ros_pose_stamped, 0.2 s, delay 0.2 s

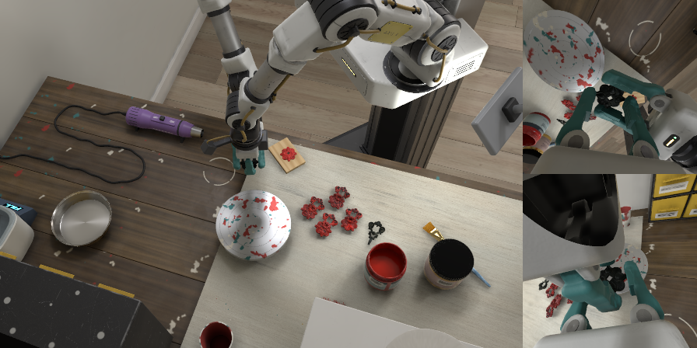R 431 119 156, 39 84 -38, 91 -42 0, 40. L 428 119 169, 0 0 -100, -42 -91 0, 39. Camera 635 724 1256, -17 -45 -88, -89 45 -6
right_pose: {position: {x: 0.4308, y: 0.1193, z: 0.1561}, orientation: {x: -0.699, y: -0.448, z: -0.471, w: 0.300}}
right_gripper: {position: 0.0399}
left_pose: {position: {x: 0.4281, y: 0.1188, z: 0.1689}, orientation: {x: 0.976, y: -0.218, z: 0.000, w: 0.001}}
left_gripper: {position: 0.0394}

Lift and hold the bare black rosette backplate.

right_pose: {position: {x: 0.4309, y: 0.1194, z: 0.1562}, orientation: {x: -0.698, y: -0.447, z: -0.472, w: 0.300}}
right_gripper: {position: 0.0302}
left_pose: {position: {x: 0.4280, y: 0.1187, z: 0.1689}, orientation: {x: 0.976, y: -0.219, z: 0.000, w: 0.002}}
left_gripper: {position: 0.0473}
